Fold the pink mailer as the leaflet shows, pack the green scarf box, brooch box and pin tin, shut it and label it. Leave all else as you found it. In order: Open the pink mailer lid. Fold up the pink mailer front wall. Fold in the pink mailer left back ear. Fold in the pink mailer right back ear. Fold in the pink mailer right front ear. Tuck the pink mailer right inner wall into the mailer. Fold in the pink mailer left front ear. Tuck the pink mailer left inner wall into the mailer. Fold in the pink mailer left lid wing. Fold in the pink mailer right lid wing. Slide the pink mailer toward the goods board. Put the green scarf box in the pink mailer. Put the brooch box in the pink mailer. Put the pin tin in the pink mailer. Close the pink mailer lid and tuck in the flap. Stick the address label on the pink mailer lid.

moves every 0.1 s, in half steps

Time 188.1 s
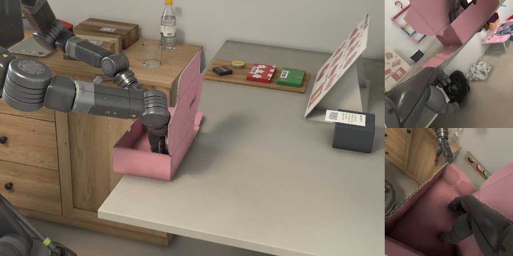C527 R487706604501600499525501597069t515508625i521593626m504592625r488595622l473595607e414636558 L473720682520597483428526564055t515488624i521418625m504418625r488417622l473415609e385671753

L519440507500540500500e583410568
L519442507500542500500e580408557
L518448502499542501500e568428534
L524454497499540501500
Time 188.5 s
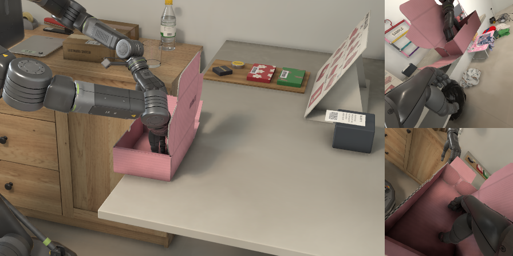C527 R487706604501600499525501597069t515508625i521593626m504592625r488595622l473595607e414636558 L476709684514597478448526581055t515488624i521418625m504418625r488417622l473415609e400655763

L526456490500542500500m499499500
L528460483500542500500
L530462476499542501500
L534464469496540501500m500499500
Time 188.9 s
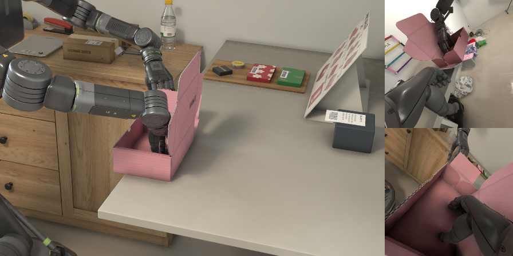C527 R487706604501600499525501597069t515508625i521593626m504592625r488595622l473595607e414636558 L481703682509596475470526592056t515489624i521418625m503418625r488417622l473415609e410654760

L537464464494540500500
L536466460494542500500
L537466454494542500500
L535464450493540501500
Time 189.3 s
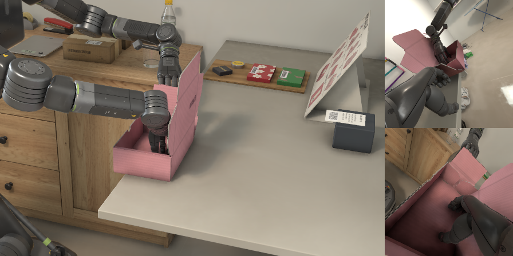C527 R487706604501600499525501597069t515508625i521593626m504592625r488595622l473595607e414636558 L488695673500595469499531595056t515489624i521418625m504418625r488417622l473415609e422657748

L531462445493538501500
L523458439490534501500m501499500
L515458436490528501500
L508460434489522502500
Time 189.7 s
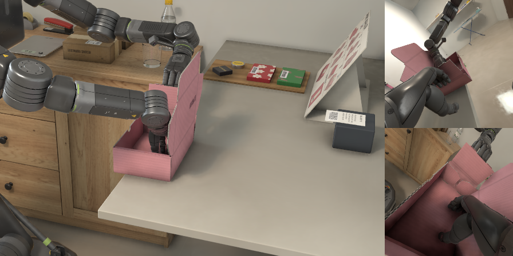C527 R487706604501600499525501597069t515508625i521593626m504592625r488595622l473595607e414636558 L491688663493593464518537591056t515489624i521418625m504418625r488417622l473415609e434656734

L502464436489514502500
L499470439489508502500
L496478445490504504500
L496492447
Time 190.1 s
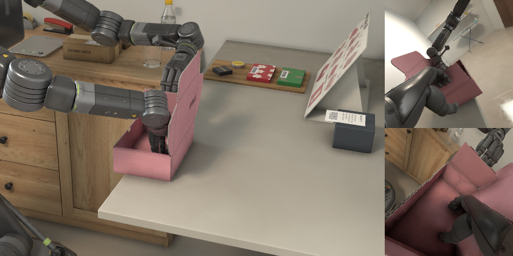C527 R487706604501600499525501597069t515508625i521593626m504592625r488595622l473595607e414636558 L491682651488590457524545586056t515489624i521418625m505418625r488417622l473415609e439656726

L492506449m499499500
L489520448501498499500m499499501
L487530453506498497500
L490540458511500498500i500497501
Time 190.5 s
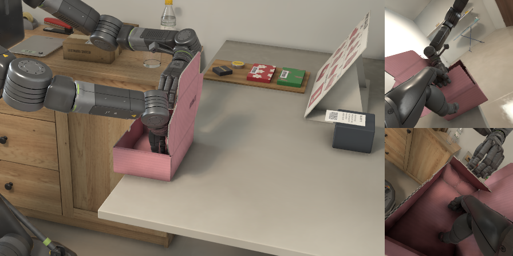C527 R487706604501600499525501597069t515508625i521593626m504592625r488595622l473595607e414636558 L489684643489590458524544587054t515489624i521420625m504419625r488417622l473415609e439659721

L492548467514500498500e504502483
L496554477520500495500m500496501
L499554487525500491500
L502552496532500490500
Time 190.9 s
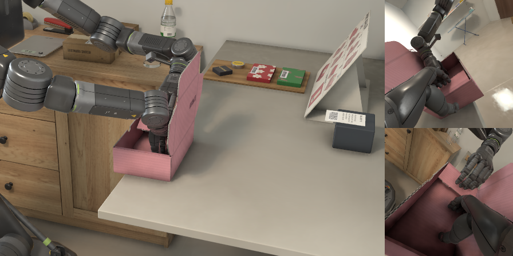C527 R487706604501600499525501597069t515508625i521593626m504592625r488595622l473595607e414635558 L488695639492595471526530592057t515489624i521417626m504416626r488417622l473415609e440659718

L506550500537500491500i500501500
L512546505540500488500
L519538507537500488500m500501499
L515522505526500493500i500502499
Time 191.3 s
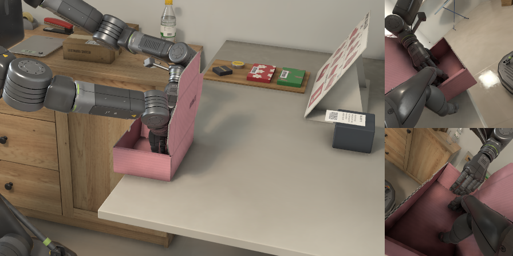C527 R487706604501600499525501597069t515508625i521593626m504592625r488595622l473595607e414635558 L491704641499600496527504596058t515489624i521416626m504416626r488417622l473415609e443656715

Lm500502499
Li500502499
L501500499m500502500
Li500503500
Lt500495500i500501500m500500501r500505500l500505500
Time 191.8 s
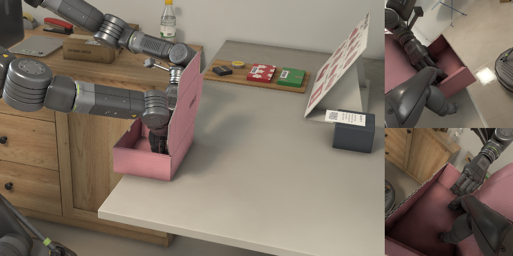C527 R487706604501600499525501597069t515508625i521593626m504592625r488595622l473595607e414635558 L491704641499600498527502596057t515489624i521417625m504417625r488417622l473415609e443655714

Li500501501m500499500
Lr500505500
Lt500496500r500499500l500504500
Lt499496500i500501500l500504500
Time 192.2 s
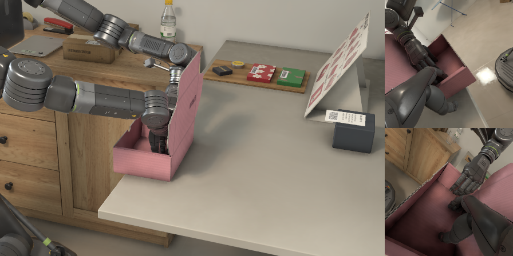C527 R487706604501600499525501597069t515508625i521593626m504592625r488595622l473595607e414635558 L491704641499600498527502596053t516484624i521417626m504416625r488419622l473420609e443655714

Li500500499l500504500
Lt500497500i500500499l500504500
Lt500497500l500504500
Lt500497500l500499500
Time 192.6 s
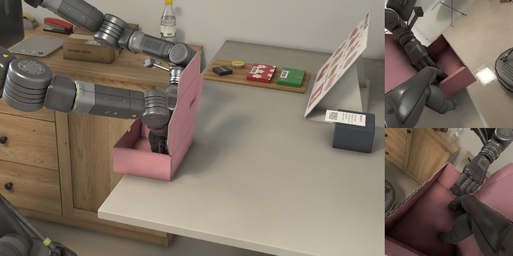C527 R487706604501600499525501597069t515508625i521593626m504592625r488595622l473595607e414635558 L491704641499600498527502596048t515479624i521416625m504416625r488418622l473425609e443655714

Lt500497500i500500501
Lt500497500
Lt500497500
hold
Lt500497500i500499500
hold
Lt500498500
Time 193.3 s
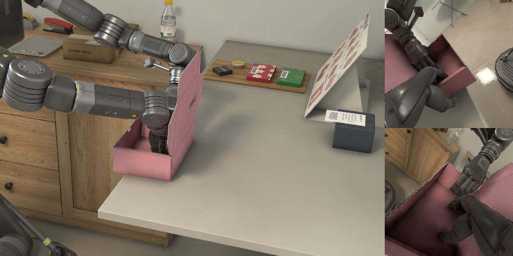C527 R487706604501600499525501597069t515508625i521593626m504592625r488595622l473595607e414635558 L491704641499600498527502596044t515474624i521415626m504415625r488417622l473423609e443655714

Lt500498500
Lt500498500
Lt500498500
Lt500498500
Lt500498500
hold
Lt499498500
hold
Lt500498500
hold
